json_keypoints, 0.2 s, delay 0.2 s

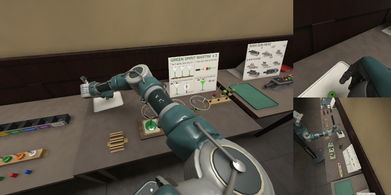R 731 -151 877, 43 4 -90, 7 -100 -1, 18, tips 15 23 124, 15 70 125, 6 43 74, -10 40 66, -21 39 59. Base. Head -38 46. Camera 119 -52 1418, 55 -43 -72, -61 -79 0
{"arm": {"points": [679.9, -155.6, 985.8, 729.6, -132.1, 877.4, 732.3, -170.1, 877.2], "thumb": [14.7, 23.5, 124.3], "index": [15.2, 70.1, 125.4], "middle": [6.3, 43.1, 74.1], "ring": [-9.7, 40.2, 65.7], "little": [-21.3, 38.9, 59.4]}, "base": [0.0, 0.0, 0.000], "head": [-0.659, 0.799]}

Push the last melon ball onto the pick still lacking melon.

{"arm": {"points": [693.5, -154.0, 948.9, 743.6, -130.5, 840.7, 746.4, -168.5, 840.4], "thumb": [14.8, 24.2, 124.5], "index": [15.1, 69.9, 125.3], "middle": [6.2, 43.1, 74.3], "little": [-21.4, 38.9, 59.9]}, "base": [0.0, 0.2, 0.000], "head": [-0.656, 0.799]}
